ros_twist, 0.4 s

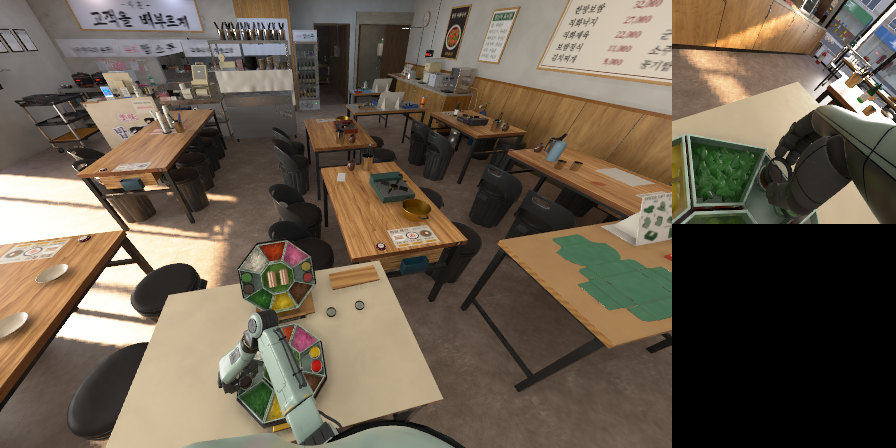R 98 447 877, 0 -1 -100, -93 37 0, 37, tips 20 29 148, 31 84 150, 8 85 150, -13 52 67. Base. Head 38 40. Camera 97 52 1764, 60 47 -64, 61 -79 0

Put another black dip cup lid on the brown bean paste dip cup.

twist: {linear: {x: 0.000, y: -0.002, z: -0.036}, angular: {x: 0.00, y: 0.01, z: -0.01}}
gripper: {position: 0.022}
thumb: {thumb_x: 0.000, thumb_y: 0.000, thumb_z: 0.000}
index: {index_x: 0.000, index_y: 0.000, index_z: 0.000}
middle: {middle_x: 0.000, middle_y: 0.000, middle_z: 0.000}
ring: {ring_x: 0.000, ring_y: 0.000, ring_z: 0.000}
cmd_vel: {linear: {x: 0.000, y: 0.000}, angular: {z: 0.000}}
head: {pan: 0.00, tilt: 0.00}
